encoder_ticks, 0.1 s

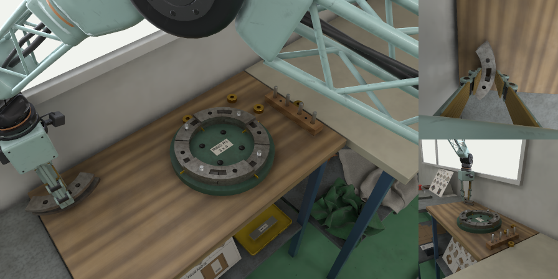R joints 59 61 65 0 54 -53, 545 -851 871, 0 0 -100, 10 99 0, 41. Torso joints 150. Base. Camera 554 -224 1585, -41 -53 -74, -76 65 -5
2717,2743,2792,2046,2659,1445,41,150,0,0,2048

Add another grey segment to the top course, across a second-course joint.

2721,2713,2803,2046,2674,1485,31,150,0,0,2048
